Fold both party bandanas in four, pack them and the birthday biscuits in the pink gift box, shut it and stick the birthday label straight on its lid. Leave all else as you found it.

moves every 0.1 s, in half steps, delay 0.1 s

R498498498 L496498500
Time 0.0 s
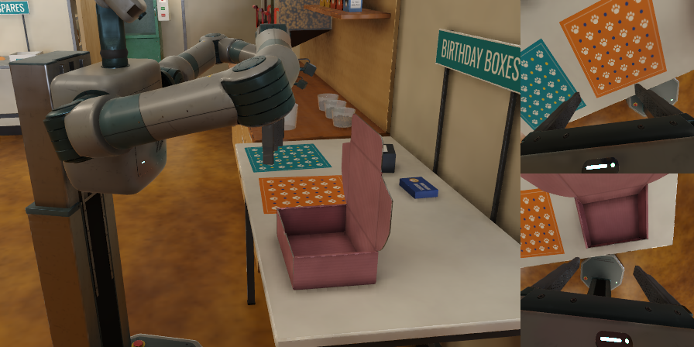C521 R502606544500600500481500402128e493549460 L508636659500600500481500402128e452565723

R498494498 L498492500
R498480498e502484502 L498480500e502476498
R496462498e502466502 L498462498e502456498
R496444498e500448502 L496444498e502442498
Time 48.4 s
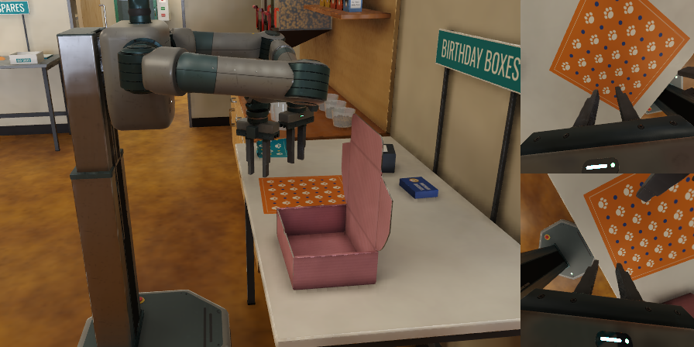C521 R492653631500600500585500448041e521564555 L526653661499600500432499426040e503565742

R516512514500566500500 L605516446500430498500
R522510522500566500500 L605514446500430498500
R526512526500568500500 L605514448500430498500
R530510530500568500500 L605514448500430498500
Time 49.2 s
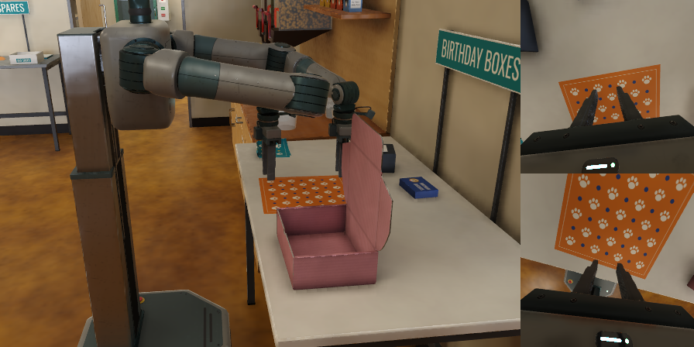C521 R501658638500600500520500402044e521572558 L560659644499600500504500400045e511573712

hold
R502500504 L498498502
hold
hold
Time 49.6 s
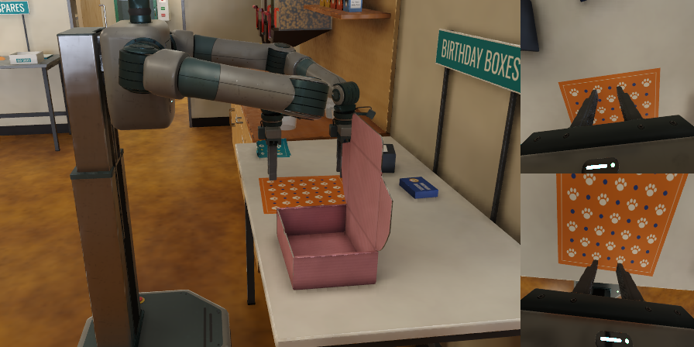C521 R503659640499600500506500400044e521575560 L561659644500600500506500400045e511573711

R498498500
hold
hold
R498496502 L498496502
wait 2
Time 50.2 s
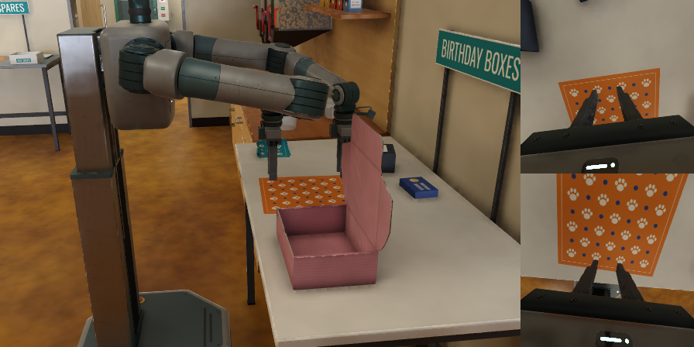C521 R503659640499600500506500400044e521575560 L561659644500600500505500400045e511573711

hold
R498528496e498514498 L498526496
R498554492500502498500e494532494 L498554490
R498574490e492544492 L496574488
R498568492 L498568492
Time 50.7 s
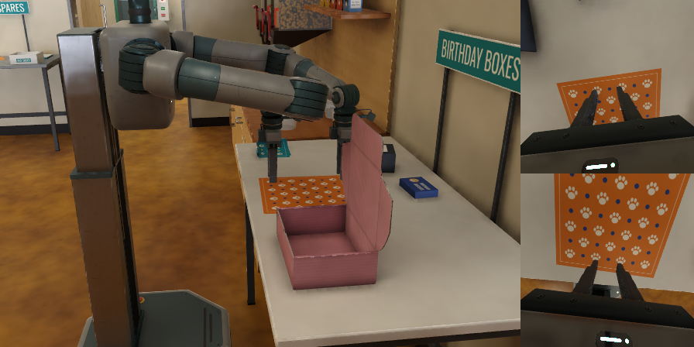C521 R503663640500600500506500400044e521577560 L561663643500600500505500400045e511576710

R498554496500500500500 L498554498
R496536500 L498536500500500500500
R498518502 L498518500
hold
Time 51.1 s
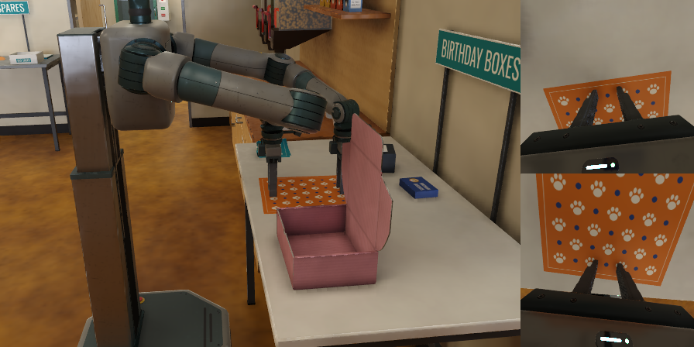C521 R503673639500600500505500400044e519583559 L561673642500600500506500400045e510582707

L498504502500500500497
R498504500500500500493 L498504502500500500493
hold
hold
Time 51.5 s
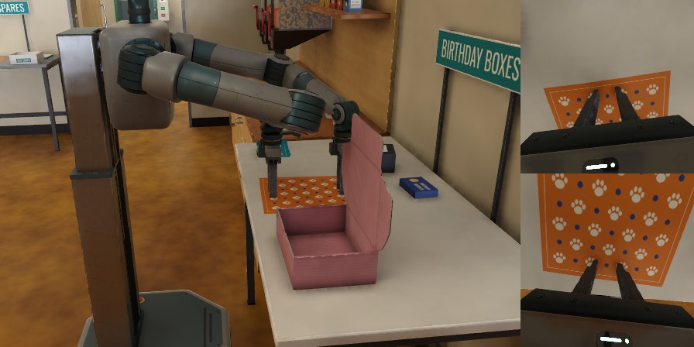C521 R503673639500600500505500400039e519584559 L561673642500600500505500400038e510582706

hold
R498504500500500500494 L498504502502500500494
hold
R498504500500500500490 L498504502500500500490
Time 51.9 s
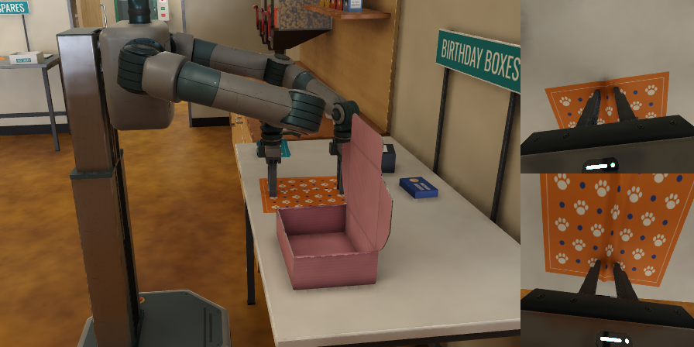C521 R503673639500600500505500400031e519584559 L561673642500600500505500400032e510582706

hold
L496504504500500500497
hold
R498504498500500500490 L496504502502500500490
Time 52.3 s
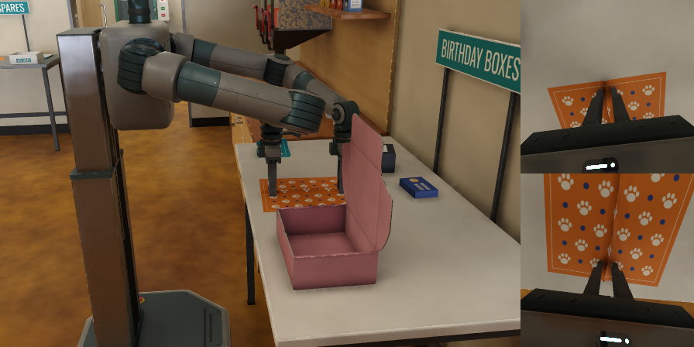C521 R503673639500600500505500400021e519584559 L561673642500600500505500400019e510582706

L498504502500500500490
R498504500500500500497
hold
R498504500500500500503
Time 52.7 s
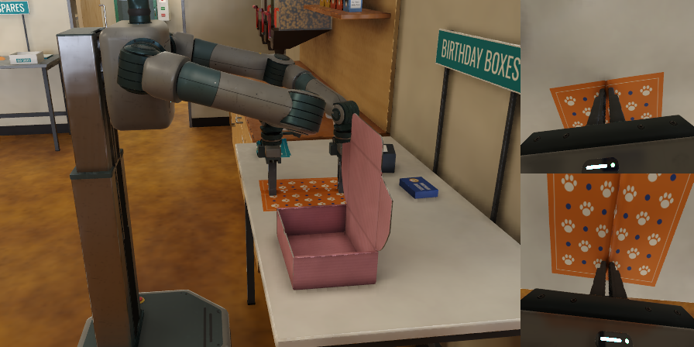C521 R503673639500600500506500400007e519584559 L561673642500600500505500400008e510582706

R498504500500500500495 L498504502502500500495
R498504498500500500495
hold
hold
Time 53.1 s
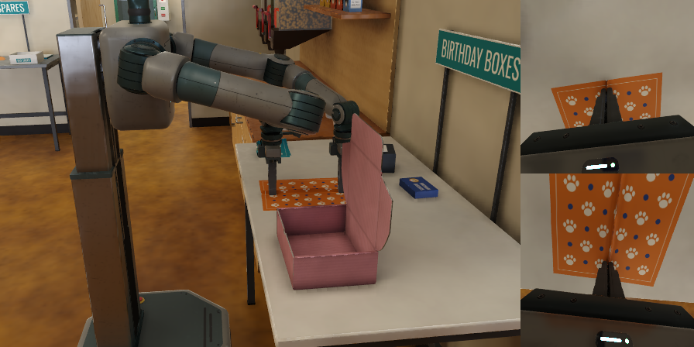C521 R503673639500600500506500400002e519584559 L561673642500600500505500400002e510582706

hold
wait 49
R498468492 L498468496500498500500
R500432484 L498432488e508460498
R500400480 L500398480e512440494
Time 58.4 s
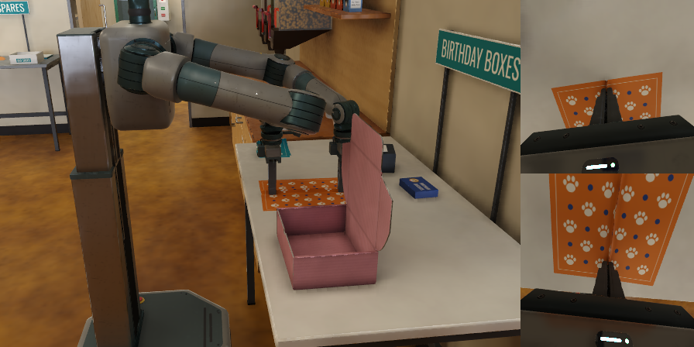C521 R503671638500600500506500400002e519583559 L561672641500600500505500400002e510582706

R498390478 L498388476e510436492
R498388478 L498386478e508438490
R500384478 L498384480e508438486
R500382480 L500382482e506434486
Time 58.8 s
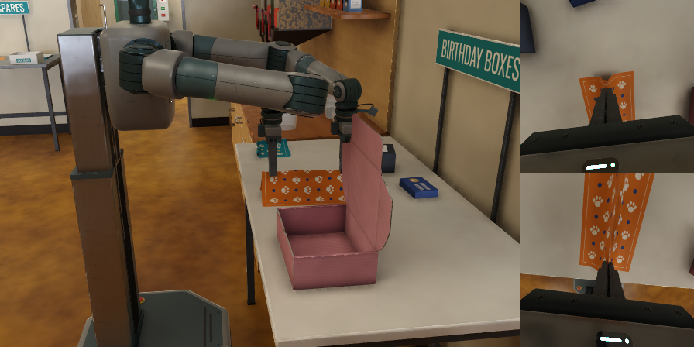C521 R503652634500600501506501400002e520571554 L561652637500600500506500400002e512571706

R498392488 L498392486
R496438516 L496438516
R495492550 L495492550
R493538576 L493538578
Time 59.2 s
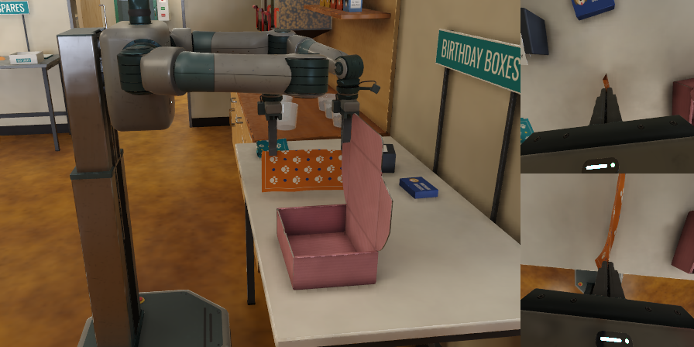C521 R503637634500600501506501400002e520559551 L561637637500600501506501400002e513560705

R495556584e515536592 L495556586
R493560582 L493560582
R493558576 L493558576
R491560572 L491558572
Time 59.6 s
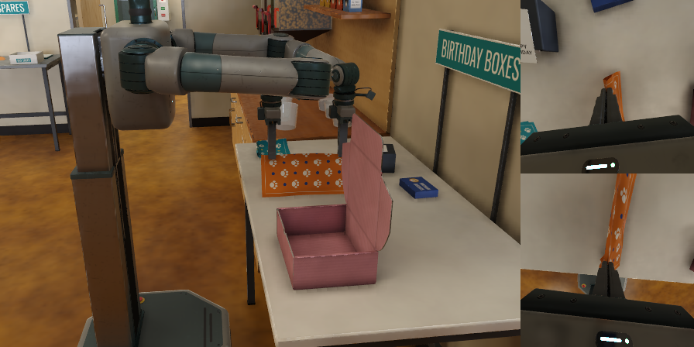C521 R503646648500600500506500400002e523564565 L561646651500600500506500400002e511565718

R495558570 L493558570
R495558568 L493558568e485530546
R495558566 L495558566e487528538
R493556560 L495554560
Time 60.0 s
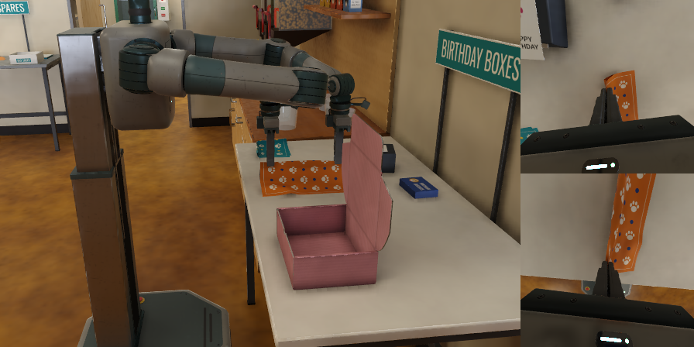C521 R502657660500600500506500400002e523572579 L560657663500600500506500400002e508571728

R495552554 L495552554
R495548546 L495548546
R497544538500500500511 L495544540500500500511
R498530524 L496530524
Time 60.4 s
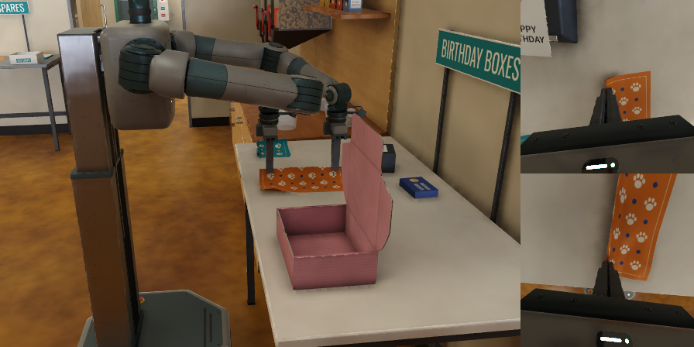C521 R501666670500600500506500400002e522579589 L559666673500600500506500400002e505575734

R498514512
hold
R498496500502500498515 L498494500500500500515
R498488510 L498486510
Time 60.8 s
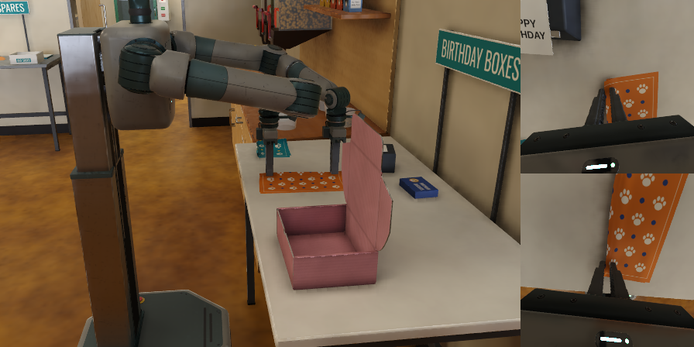C521 R501669672500600499506499400026e521582592 L559669675500600500506500400026e504578736

R498476520500500500508 L496474522500502500508
R500454514500490500500e504468514 L494452524500512500500
R504436498500478500500e510450496 L490436518500524500500
R512444470500458500500 L486444508500544500500
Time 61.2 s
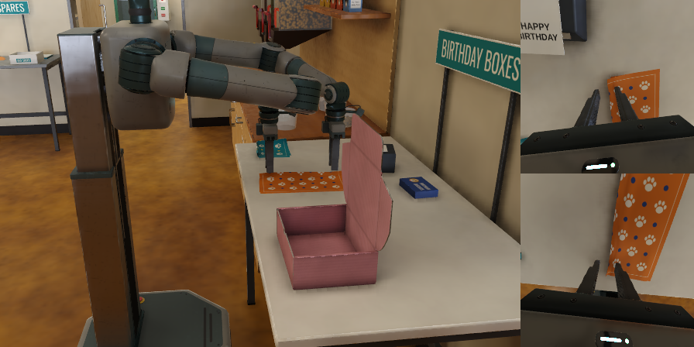C521 R501664675500600500509500400036e521580595 L559664679500600500502500400036e503576739

R517464450500442500503 L480464502502560500504e496476514
R523486438500432500500 L478486502502570500500e498490508
R523494436500428500500 L480494502500572500500e496492510
R525496436500428500500 L480496502500574500500e494496512
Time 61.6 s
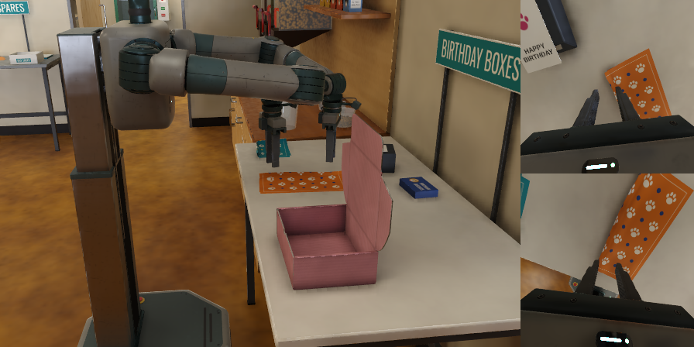C521 R505658667500600500542500409039e523573588 L556658680500600500467500406040e503570743

R523496436500426500503 L478496502500574500500e498496506
R523498436500426500500 L476496504500574500500
R523498436498426500500 L476496502500574500503
R527498438498428500500 L472498500500574500500
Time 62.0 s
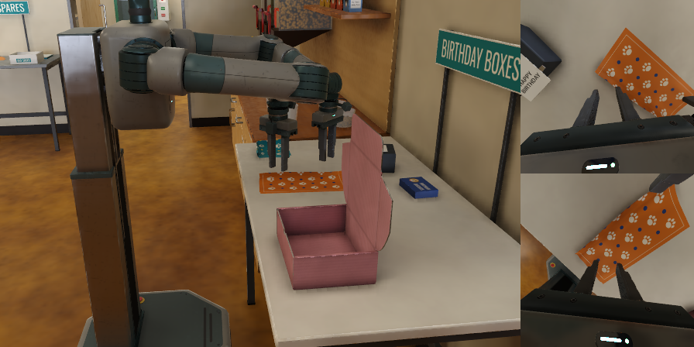C521 R509658656500600500577500436042e524569576 L552658681500600500429500429040e502569745

R533496444500428500500 L464498495500574500503
R549498453500428500500 L446500485500572500500e498496506
R568500467500430500503 L426500473500568500500
R588502491500436500500e500490496 L405502461500560500500
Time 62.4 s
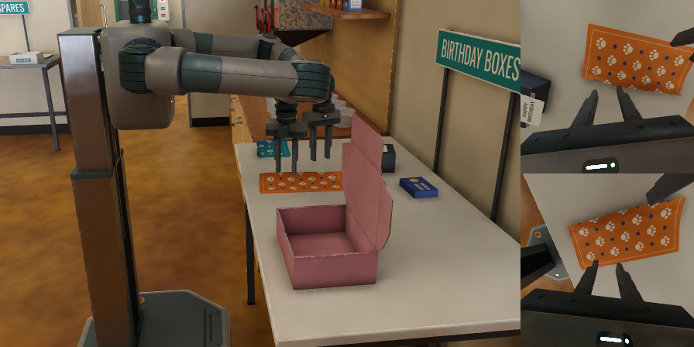C521 R516658646500600500597500475042e523566566 L545658679500600500406500467044e500569748

R598502511500446500500e502494516 L399502457500550500500
R574502517500464498500 L426502467500532502500
L460500483
hold
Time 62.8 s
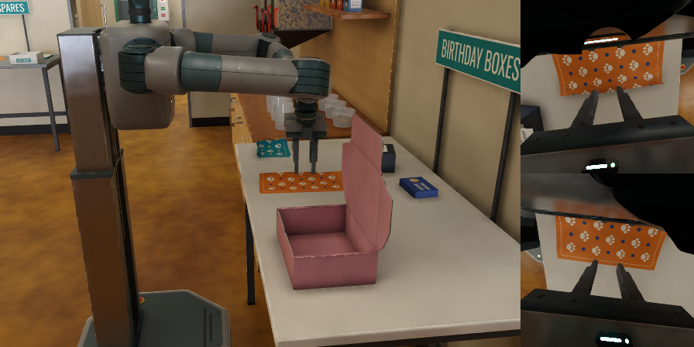C521 R531659647499600500600501504045e523565567 L531659673501600500400501494044e500568749

R500498500
hold
hold
hold
R494534494 L498528494
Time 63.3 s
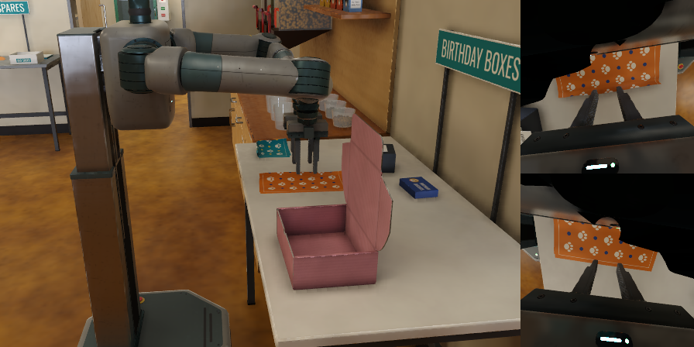C521 R532659648500600500600500505045e523565567 L530659673500600500400500495044e500568749

R492562492 L496556490
R492562490 L496574490502502500500
R496532494 L498570494
L498552496
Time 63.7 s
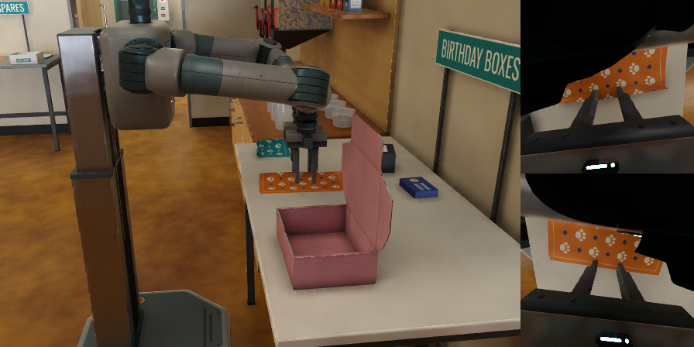C521 R531667647500600500600500505045e523570567 L530668672499600500400499495044e500573747

L496536498
L496518500
R498498500
hold
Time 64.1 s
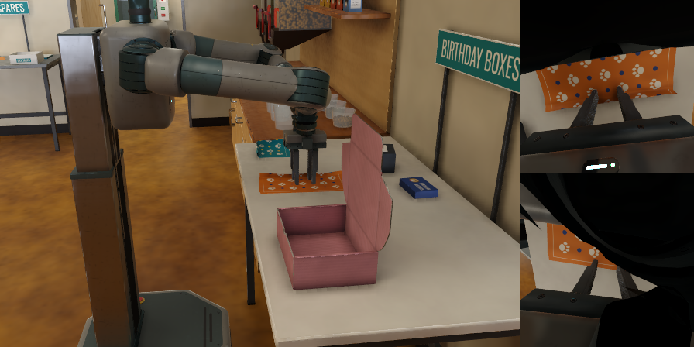C521 R531667646500600500600500505045e523571567 L530673671500600500400500496044e500578746

L498506500500500500493
hold
hold
hold
